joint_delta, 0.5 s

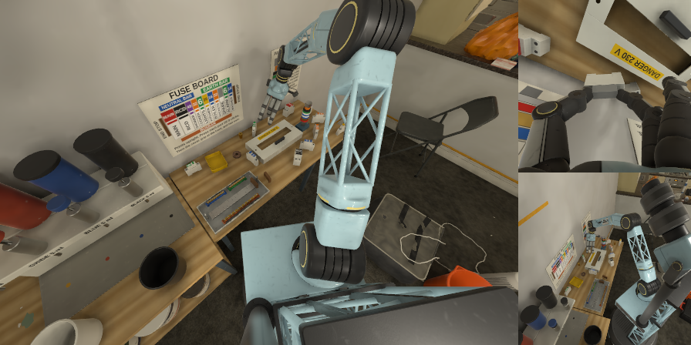R joints 15 39 17 86 1 52 -151, 831 1 139, 9 19 -98, -86 52 2, 38, tips 0 -31 175, 30 104 172, 0 30 177, -30 104 172. Torso joints 469. Camera 10 194 757, 55 -8 -83, -14 -99 0

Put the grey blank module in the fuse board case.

R491336520759471347906485t500538483i500492504m500445468r500495503
